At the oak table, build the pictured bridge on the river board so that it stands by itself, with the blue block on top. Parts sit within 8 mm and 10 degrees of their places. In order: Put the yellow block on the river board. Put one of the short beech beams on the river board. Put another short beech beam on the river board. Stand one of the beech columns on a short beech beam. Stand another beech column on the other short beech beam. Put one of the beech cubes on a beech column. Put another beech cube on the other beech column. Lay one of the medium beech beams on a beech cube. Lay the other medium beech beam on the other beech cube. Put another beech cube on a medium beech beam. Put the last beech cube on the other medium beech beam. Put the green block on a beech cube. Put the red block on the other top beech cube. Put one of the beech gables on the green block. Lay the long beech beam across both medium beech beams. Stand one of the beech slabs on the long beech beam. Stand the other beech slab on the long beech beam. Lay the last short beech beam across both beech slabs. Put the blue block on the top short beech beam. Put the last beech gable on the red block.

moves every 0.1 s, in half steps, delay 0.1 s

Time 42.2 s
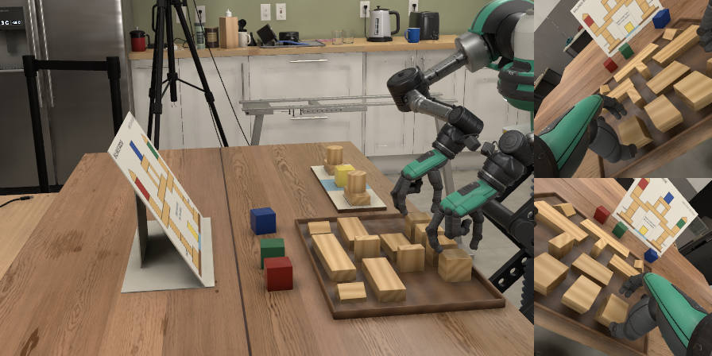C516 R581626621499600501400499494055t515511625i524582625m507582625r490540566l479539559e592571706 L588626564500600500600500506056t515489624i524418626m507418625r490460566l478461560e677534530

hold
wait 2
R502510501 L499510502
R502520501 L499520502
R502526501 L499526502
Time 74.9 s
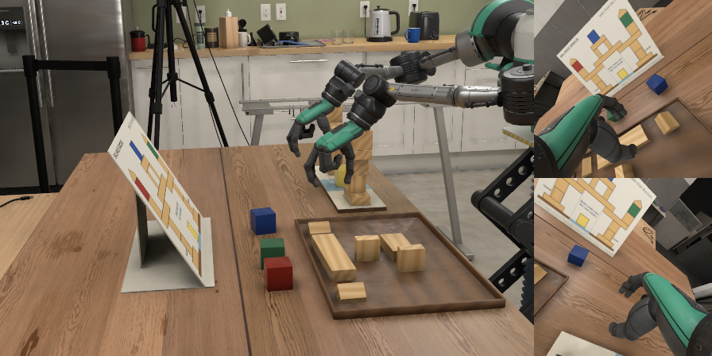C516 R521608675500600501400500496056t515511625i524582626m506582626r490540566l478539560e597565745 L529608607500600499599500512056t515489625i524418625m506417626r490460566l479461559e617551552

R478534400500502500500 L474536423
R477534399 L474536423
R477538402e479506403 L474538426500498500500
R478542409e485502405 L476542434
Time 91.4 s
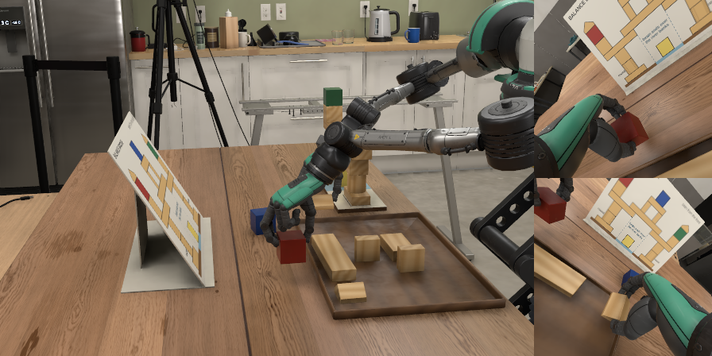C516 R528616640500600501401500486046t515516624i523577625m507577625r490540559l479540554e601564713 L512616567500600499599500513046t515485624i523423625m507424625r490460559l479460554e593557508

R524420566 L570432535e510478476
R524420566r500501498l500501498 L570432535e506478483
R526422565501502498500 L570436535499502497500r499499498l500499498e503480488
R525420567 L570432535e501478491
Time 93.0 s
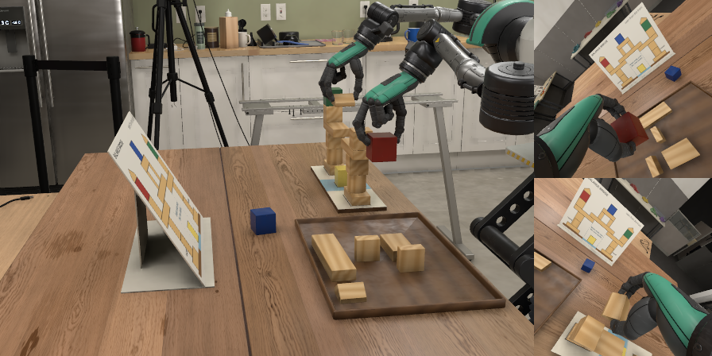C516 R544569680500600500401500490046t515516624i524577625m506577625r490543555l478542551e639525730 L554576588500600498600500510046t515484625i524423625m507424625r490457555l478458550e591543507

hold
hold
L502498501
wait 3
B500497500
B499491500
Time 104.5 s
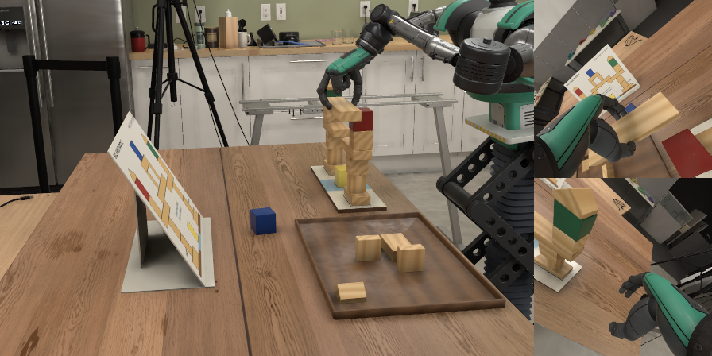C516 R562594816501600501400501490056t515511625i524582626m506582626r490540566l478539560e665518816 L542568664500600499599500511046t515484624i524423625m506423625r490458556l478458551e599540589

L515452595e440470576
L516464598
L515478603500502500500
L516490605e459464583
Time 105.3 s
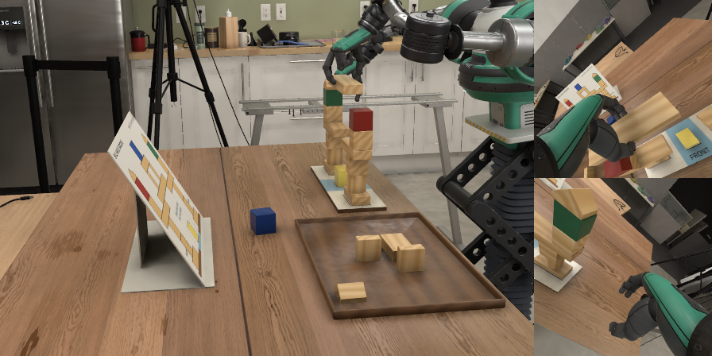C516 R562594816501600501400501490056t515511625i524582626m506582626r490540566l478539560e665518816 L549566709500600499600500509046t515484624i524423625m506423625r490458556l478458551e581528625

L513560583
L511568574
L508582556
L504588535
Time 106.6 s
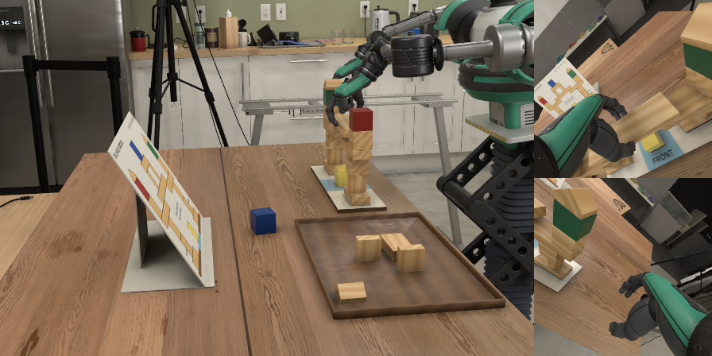C516 R562594817501600500400501490056t515511625i524582626m506582626r490540566l478539560e665518816 L552595725500600500600500509046t515484624i524423625m506423625r490457556l478458551e580541641

hold
hold
L498506499497498501500
L497514498t501489499i499505500m500505499
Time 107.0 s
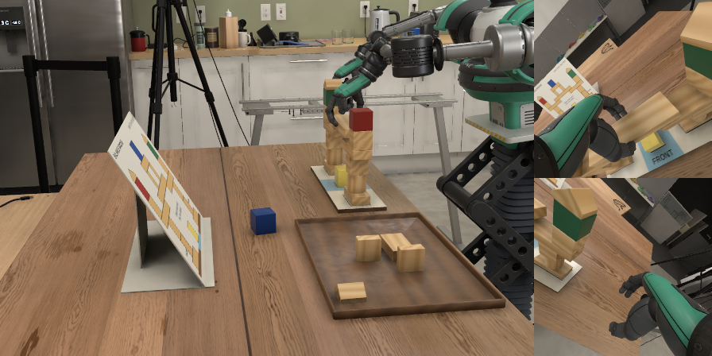C516 R562594816501600500400501490056t515511625i524582626m506582626r490540566l478539560e665518816 L552596725500600499600501510046t515484624i524423625m506423625r490457556l478458551e580541642

L498512499t500496500i500502500m500502500e501516503
L500504500t500501500i500499500m500499500e502520501
L500500500t500501500m500499500
Lt500502500i500498500m500498500
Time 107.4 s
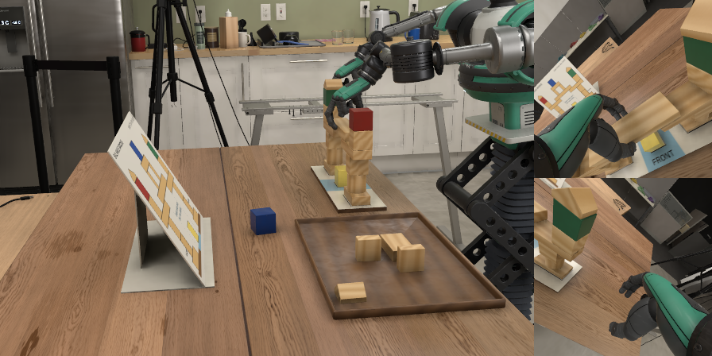C516 R562594816501600500400501490056t515511625i524582626m506582626r490540566l478539560e665518816 L551597725500600499599501510049t515486624i524422625m506422625r490457556l478458551e580544642

L500498500t500502500i500498500m500498500
L500494500t500503500i500497500m500497500
L500476496r500501502l500501502
L499458486m500498500r500503504l500501503
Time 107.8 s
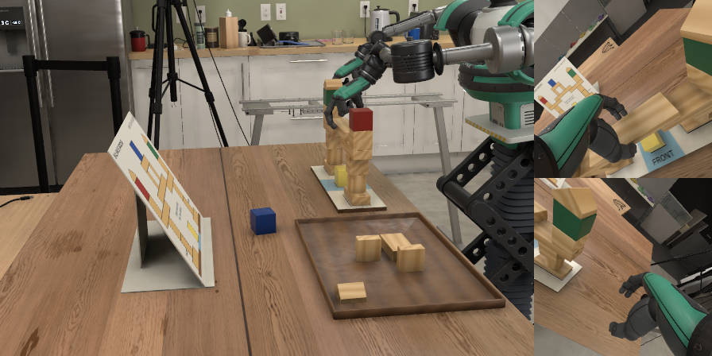C516 R562594817501600500400501490056t515511625i524582626m506582626r490540566l478539560e665518816 L551595725499600499599501510055t515489625i524419625m506419625r490457557l478459551e580544641

L500442461r500502507l501503504
L503434437l501501505
L503434418r500500504e505470421
L502440408l500500503e512470414
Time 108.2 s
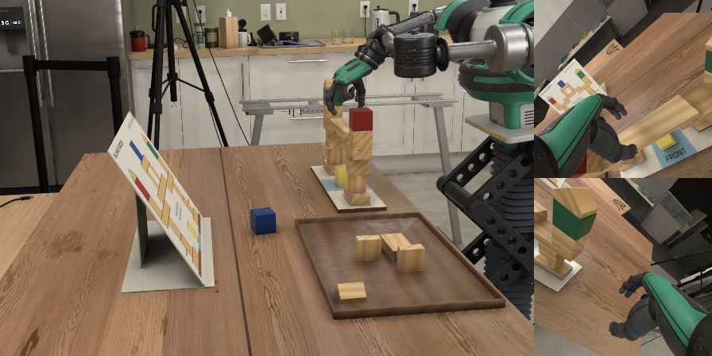C516 R562594817501600500400501490056t515511625i524582626m506582626r490540566l478539560e665518816 L551582713499600499599501510056t515489625i524418625m506418625r490459563l478461557e580538629

L503446402t500499500r500500502e520476409
L504452400r500500502l500500502e528482407
L506460396e536488405
L507470392e546492404
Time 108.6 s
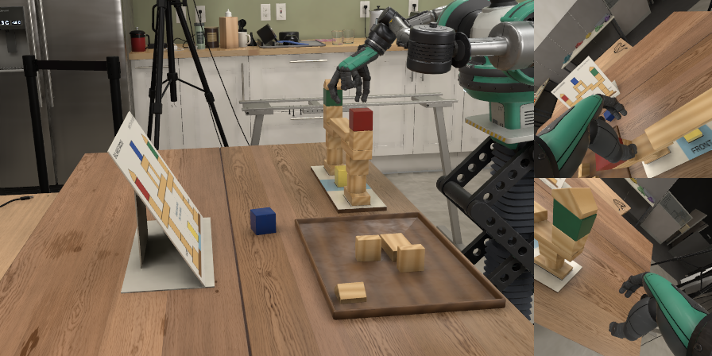C516 R562594817501600500400501490056t515511625i524582626m506582626r490540566l478539560e665518816 L552572691499600499599501510055t515489625i524418625m506418625r490459566l478461559e586534609

L506484389e556500403
L506496389l501500500e567504405
L509514391499498497500e575512410
L511524392e585516418
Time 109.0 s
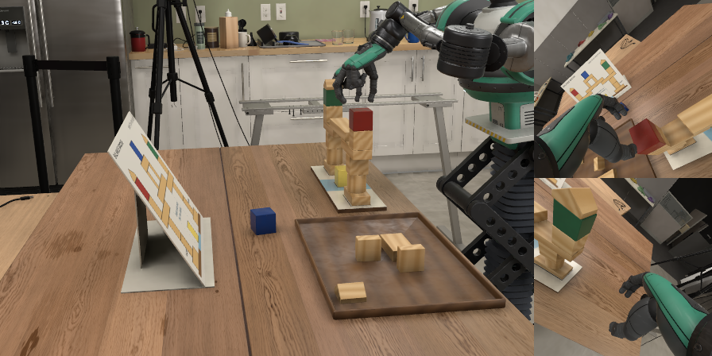C516 R562594816501600500400501490056t515511625i524582626m506582626r490540566l478539560e665518816 L553571668500600499599500511055t515488625i524418625m506418625r490459566l479461559e600535588

Re502506501 L511536397e592524425
L512546400
L512550402
L512548402
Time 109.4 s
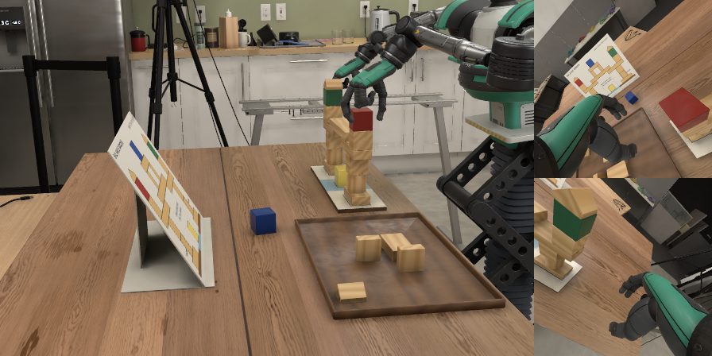C516 R562594816501600500400501490056t515511625i524582626m506582626r490540566l478539560e665519816 L555580646500600499599500511055t515488625i524418625m506418625r490459566l479461559e621540573

L515550402
L517550403
L518550404
L517548403
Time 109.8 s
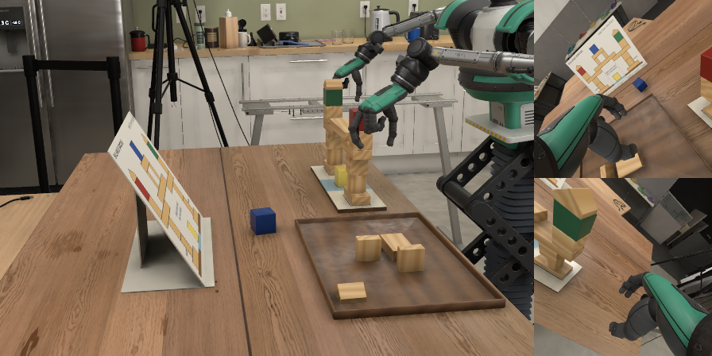C516 R562594816501600500400501490056t515511625i524582626m506582626r490540566l478539560e665519816 L558591624501600499599499511055t515488625i524418625m506418625r490459566l479461559e643539566

L518548404
L518550404
L518550404
L521550403
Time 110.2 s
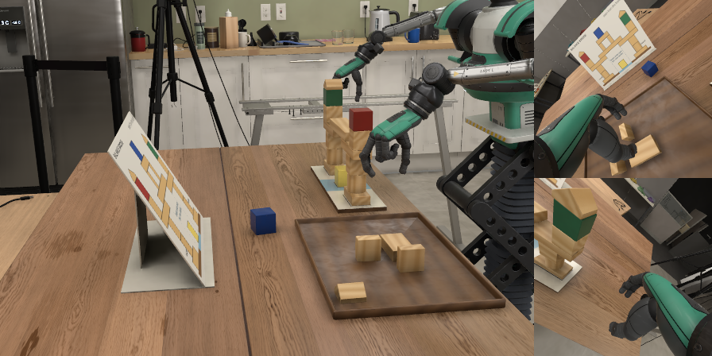C516 R562594816501600500400501490056t515511625i524582626m506582626r490540566l478539560e665519816 L563603601501600499599499511055t515488625i524418625m506418625r490459566l479461559e659535565

L523552404e548490506
L522554406
L519556411
L519562418
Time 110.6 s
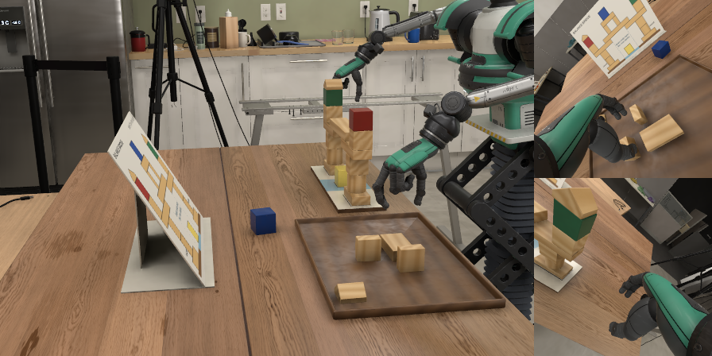C516 R562594816501600500400501490056t515511625i524582626m506582626r490540566l478539560e665519816 L567616581501600500599499511055t515488625i524418625m506418625r490459566l479461559e667533567

L515560441
L507552465
L502534485
L500518496
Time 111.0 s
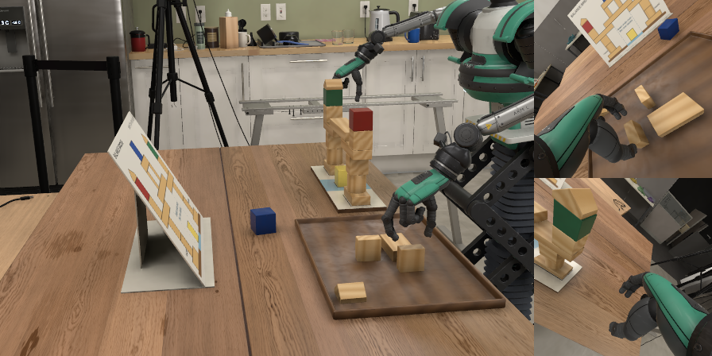C516 R562594816501600501400501490056t515511625i524582626m506582626r490540566l478539560e665519816 L568625574501600500599499511055t515488625i524418625m506418625r490459566l479461559e665534566

L500508500
L502504501
L502502501
hold
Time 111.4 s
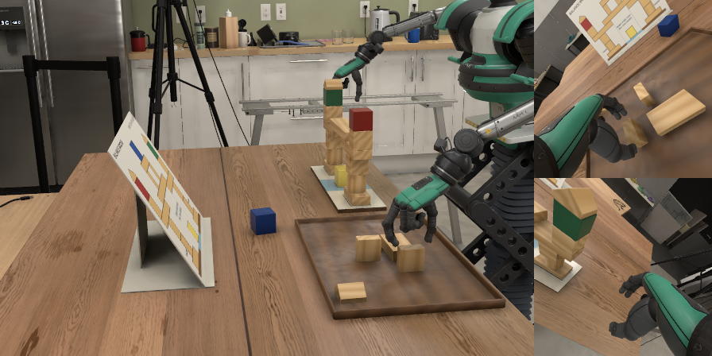C516 R562594816501600500400501490056t515511625i524582626m506582626r490540566l478539560e665519816 L569626574501600499599499511055t515488625i524418625m506418625r490459566l479461559e665534566

hold
hold
L500510500499498502500
L500520500
L500526500502498501500
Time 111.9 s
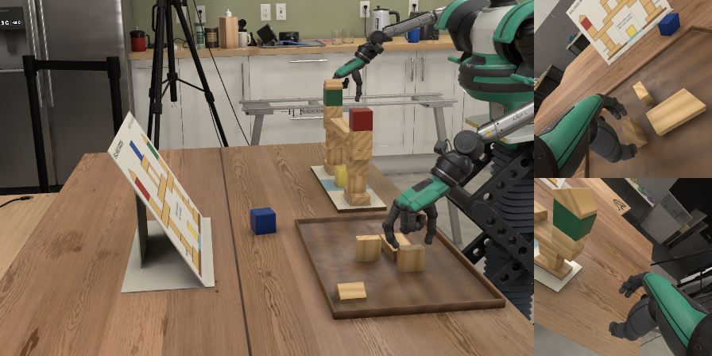C516 R562594816501600500400501490056t515511625i524582626m506582626r490540566l478539560e665519816 L569629574500600499599500512055t515488625i524418625m506418625r490459566l479461559e664535566

L500526500t500497500i500503500m500503500
L500522500t500495500i500505500m500505500
L500512500i500505500m500505500
L500504500t500496500i500505500m500505500
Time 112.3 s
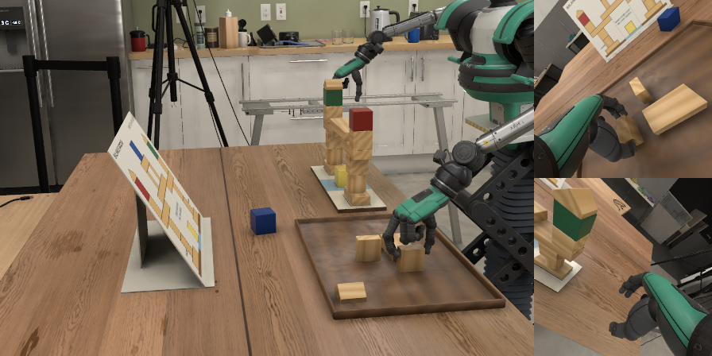C516 R562594816501600500400501490056t515511625i524582626m506582626r490540566l478539560e665519816 L568633574500600500599500512049t515486625i524422625m506422625r490459566l479461559e661536566

Lt500498500i499501500m500501500
Lt500492499i499503500m500503499r500500498l500500499
L501500498t501486498i499505499m500505498r500500497l500500497
L501486498t501485498i500507499m500506498
L499468502t501485498i500508499m500508499r500500497l501500497
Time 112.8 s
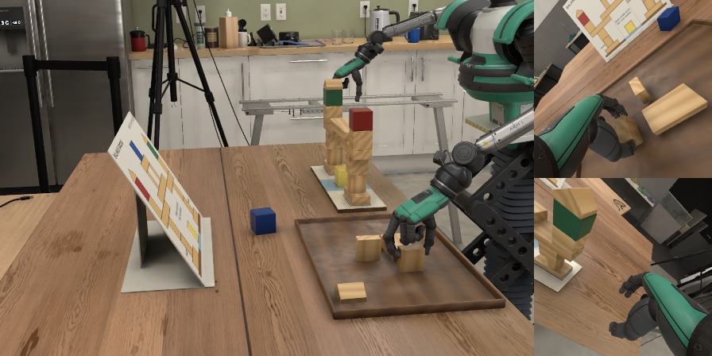C516 R562594816501600500400501490056t515511625i524582626m506582626r490540566l478539560e665519816 L569632574500600500599500512046t515484624i524423625m506423625r490460563l479461557e662536566

L496444519m500508499r500500497
L493426535i499508499l501499498
L487418553r500500497l500500498
L484422570
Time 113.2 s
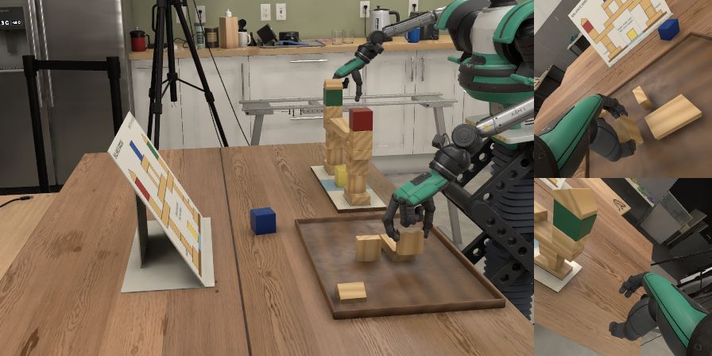C516 R562594816501600501400501490056t515511625i524582626m506582626r490540566l478539560e665519816 L567620579500600500599500512046t515484624i524423625m507423625r490460561l479460555e666532566

L482430580r500499497l500500498
L482436585
L480440588
L480440588r499499498l500499499
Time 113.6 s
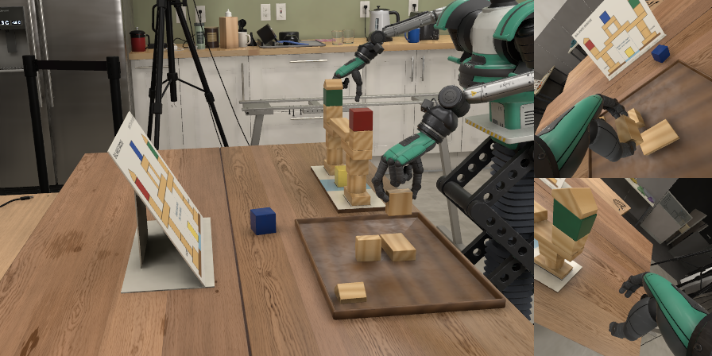C516 R562594816501600501400501490056t515511625i524582626m506582626r490540566l478539560e665519816 L563603599500600500599501513046t515484624i524423625m507423625r490459558l479460552e663534566

L481440589
L482440592
L482442592r500499499l500499499
L481442589500502500500e415512505
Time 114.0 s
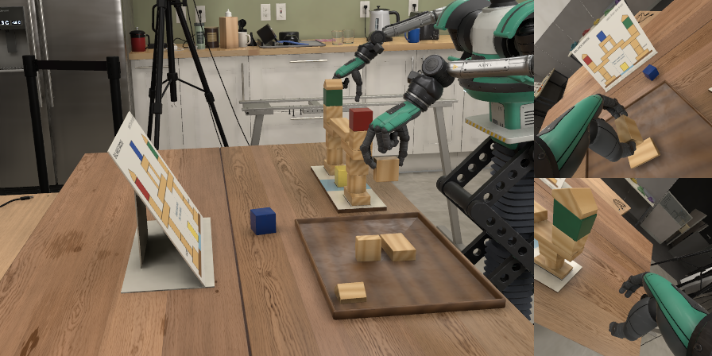C516 R562594816501600501400501490056t515511625i524582626m506582626r490540566l478539560e665519816 L559590619499600500599501513046t515484624i524423625m507423625r490458556l478459551e649538565

L484442588
L486440589
L485442591
L485440591
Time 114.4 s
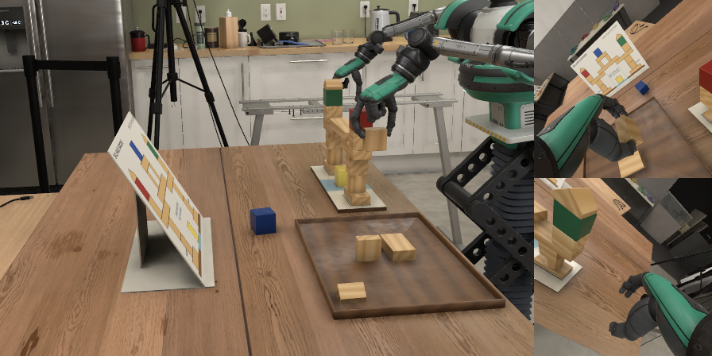C516 R562594816501600501400501490056t515511625i524582626m506582626r490540566l478539560e665519816 L557579636499600499599501512046t515484624i524423625m507423625r490457556l478458551e628539569

L487440591e398484546
L487442591500502500500e401476555
L489444592e406476563
L490450594e412472573
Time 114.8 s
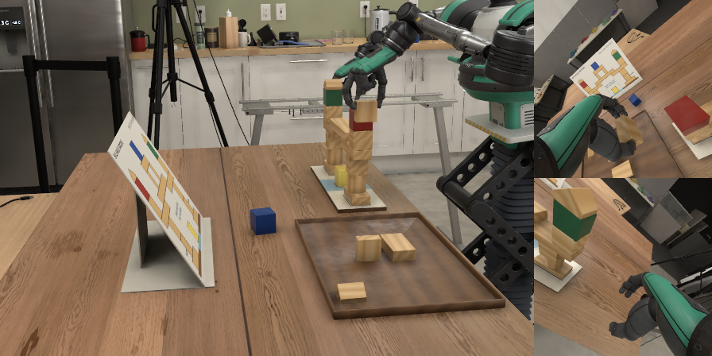C516 R562594816501600501400501490056t515511625i524582626m506582626r490540566l478539560e665519816 L554567655499600499599501511046t515484624i524423625m507423625r490457556l478458551e607535581

L490458599
L491470604500502500500
L492484607
L492496607
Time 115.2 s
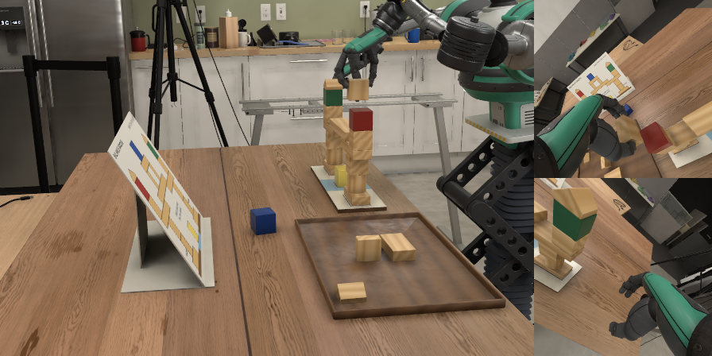C516 R562594816501600501400501490056t515511625i524582626m506582626r490540566l478539560e665519816 L552559677500600499599500510046t515484624i524423625m507423625r490457556l478458551e590530600

L494514604e454488591
L495524602
L495532602e471488590
L497540601502502501500e480484588
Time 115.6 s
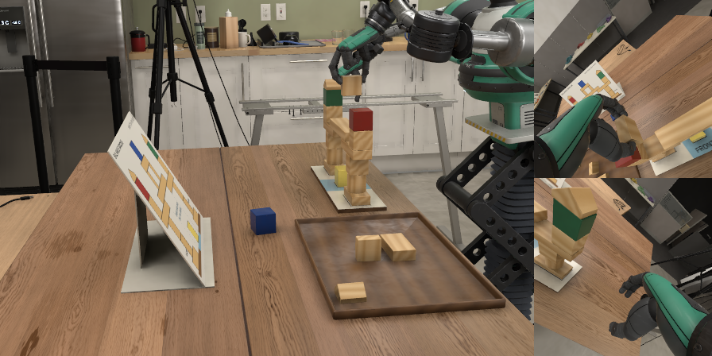C516 R562594816501600501400501490056t515511625i524582626m506582626r490540566l478539560e665519816 L551563703500600498599500511046t515484624i524423625m507423625r490457556l478458551e582527621

L497544598e484498588
L498546597e489512589
L497548594e493530589
L497550587
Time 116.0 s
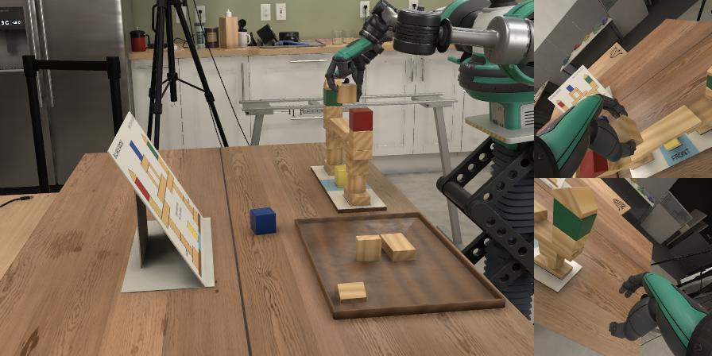C516 R562594817501600501400501490056t515511625i524582626m506582626r490540566l478539560e665519816 L551573724499600498600501510046t515484624i524423625m507423625r490457556l478458551e580529641

L497550566
L499544541
L499532518
L498520503
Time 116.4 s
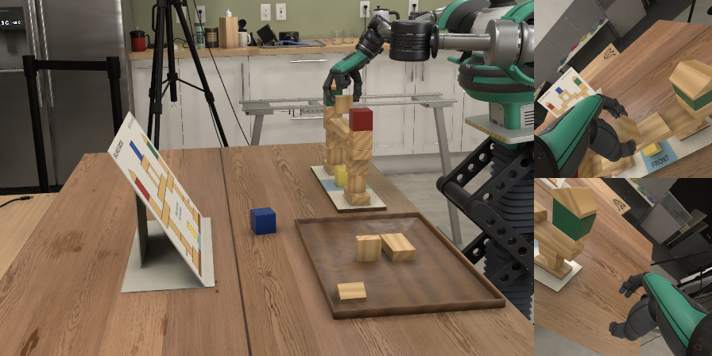C516 R562594817501600500400501490056t515511625i524582626m506582626r490540566l478539560e665519816 L551582734499600499600501510046t515484624i524423625m507423625r490457556l478458551e580534651

L500510500
L500504500
hold
hold
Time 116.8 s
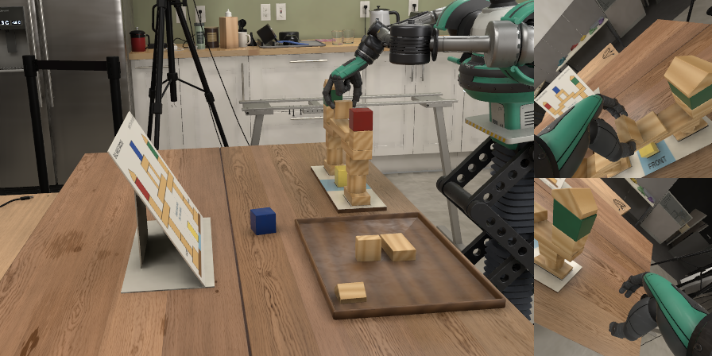C516 R562594817501600500400501490056t515511625i524582626m506582626r490540566l478539560e665519816 L550584734499600499600501510046t515484624i524423625m507423625r490457556l478458551e580535651

L501500498
hold
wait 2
L498506499
L498514496t500488498i500505499m499506498
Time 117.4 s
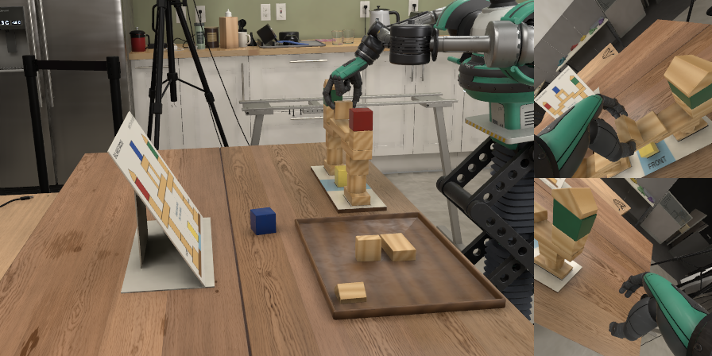C516 R562594817501600500400501490056t515511625i524582626m506582626r490540566l478539560e665519816 L551584734499600499600501510046t515484624i524423625m507423625r490457556l478458551e580536651

L499514497499500497500t500496500i500502500m500502500
Lt500501500i500499500m500499500
L500502500500500500500t500501500i500499500m500499500
L500500500t500501500i500498500m500498500
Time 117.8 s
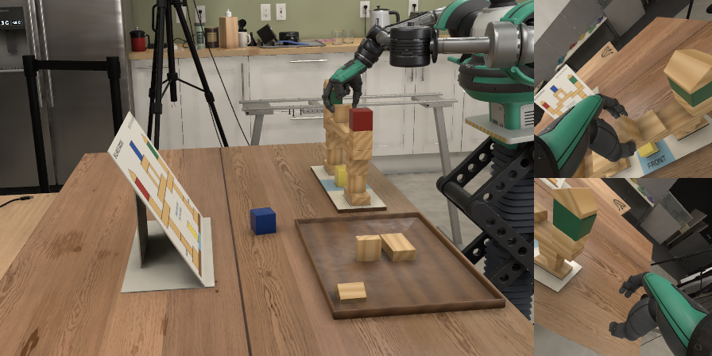C516 R562594816501600500400501490056t515511625i524582626m506582626r490540566l478539560e665519816 L550586734500600499600500510049t515486625i524422625m506422626r490457556l478458551e580537651

L500498500t500502500i500497500m500497500
L500492500t500504500i500496500m500496500
L501476498t500503500
L501458494t500501500r500502502l500501501
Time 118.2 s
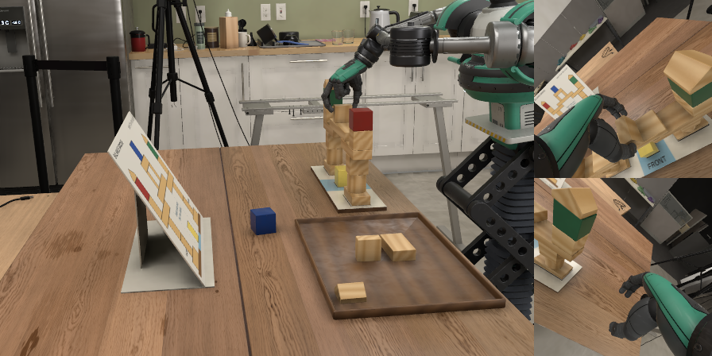C516 R562594817501600500400501490056t515511625i524582626m506582626r490540566l478539560e665519816 L550584734500600499600500510056t515489625i524418625m506418626r490457556l478458551e580536651

L500442477r500502506l501502506e499454478
L500432453r500500505l500501504e499440455
L500440426r500500503l500501503e500454430
L500456407r500500502l500500502e503476410
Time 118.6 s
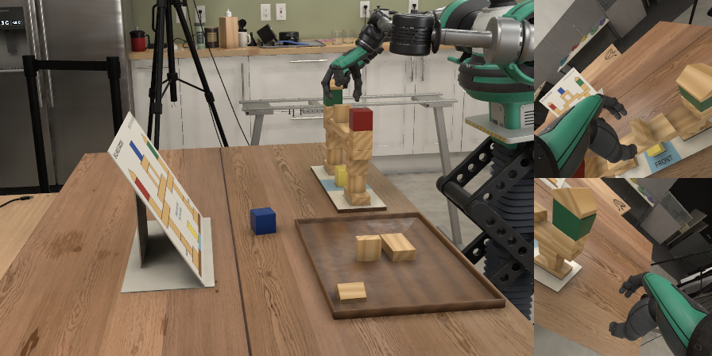C516 R562594817501600500400501490056t515511625i524582626m506582626r490540566l478539560e665519816 L550573727499600499600501510056t515489625i524418625m506418626r490459561l478460555e580526641

L500470395r500500502e508490397
L500480392r500500502e514498399
L500486392r500500502l501500502e522502397
L501490391r500500502e531502398
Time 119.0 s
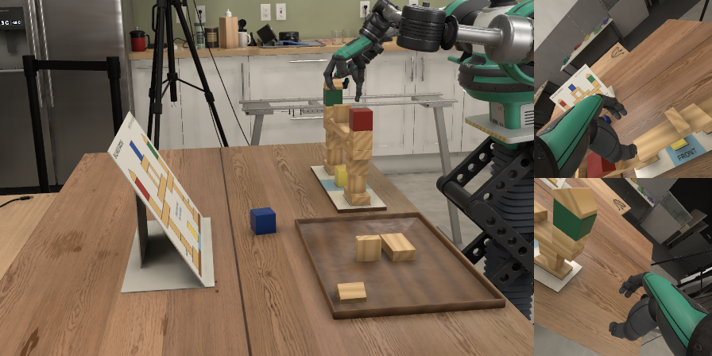C516 R562594816501600500400501490056t515511625i524582626m506582626r490540566l478539560e665519816 L550567702499600499600501510056t515489625i524418625m506418626r490459563l478460557e583525619

L501498391r500500502e539506400
L501506391l500500501e547512402
L500514392r500501501e555516405
L501522393l500501501e562526409
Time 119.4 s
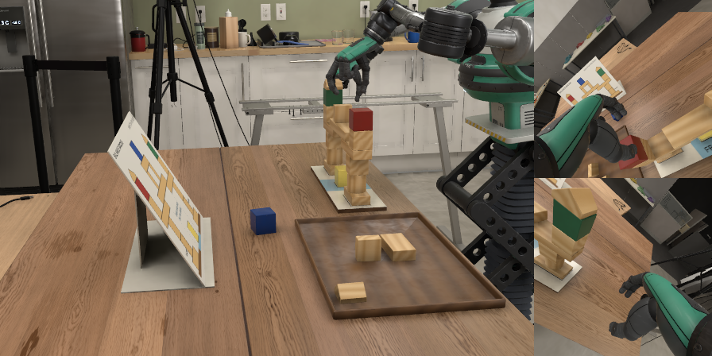C516 R562594816501600500400501490056t515511625i524582626m506582626r490540566l478539560e665519816 L549568678500600499600501510056t515489625i524418625m506418626r490459565l478460559e593527597

L499532397e567536416
L500540400498502499500e573534425
L501546402e578526433
L501550405e580522441
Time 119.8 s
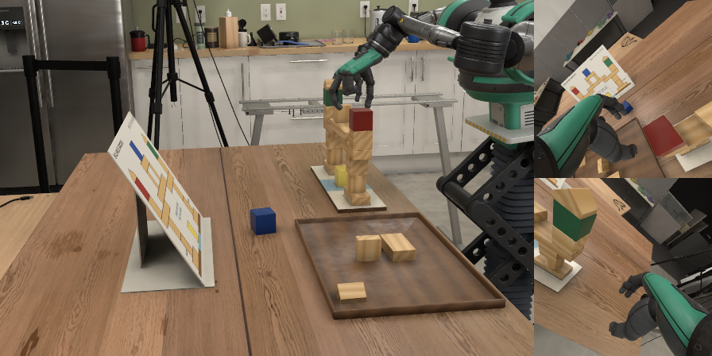C516 R562594816501600500400501490056t515511625i524582626m506582626r490540566l478539560e665519816 L549574659500600499600500509056t515489625i524418625m506418626r490460566l478461560e609534580

L500554407e583522447
L500554407e581518458
L499554404e583512463
L499554404
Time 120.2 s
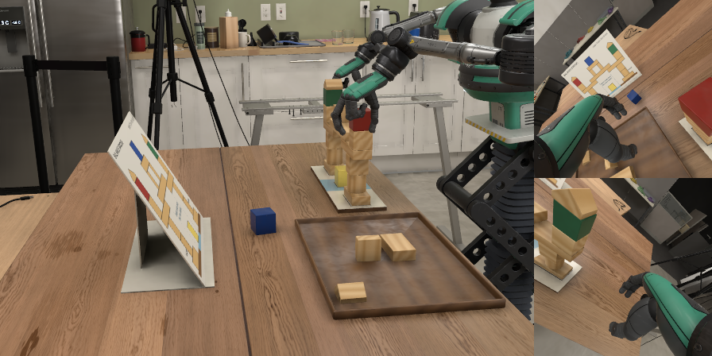C516 R562594816501600500400501490056t515511625i524582626m506582626r490540566l478539560e665519816 L549586639500600499600500508056t515489625i524418625m506418626r490460566l478461560e626538570

L500554407
L500554407500500500500
L500554407
L500554407
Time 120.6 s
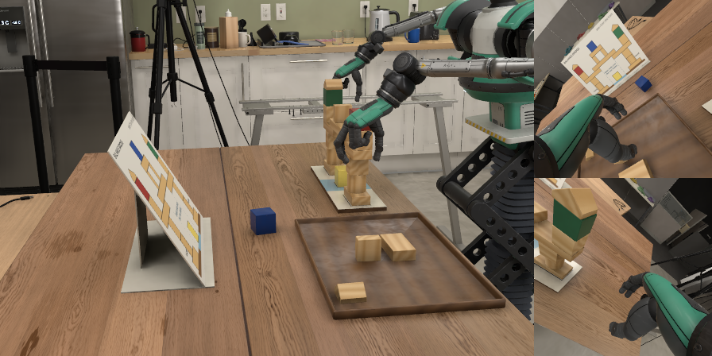C516 R562594816501600500400501490056t515511625i524582626m506582626r490540566l478539560e665519816 L549600616501600499600499508056t515489625i524418625m506418626r490460566l478461560e641539566

L500556407
L501560409
L501566417
L500570426
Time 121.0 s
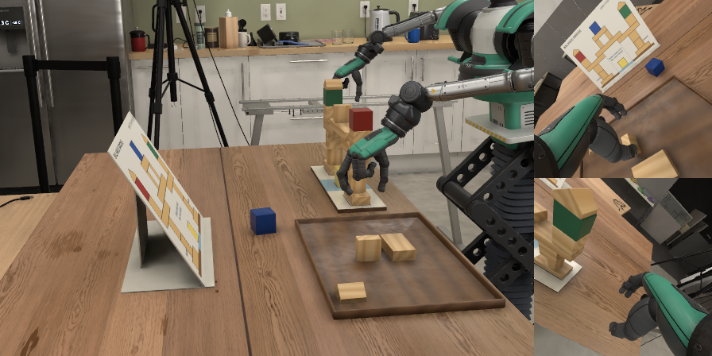C516 R562594816501600500400501490056t515511625i524582626m506582626r490540566l478539560e665519816 L548611599501600499600499508056t515489625i524418625m506418626r490460566l478461560e647540565

L500566449
L500554472
L499536490
L499520497
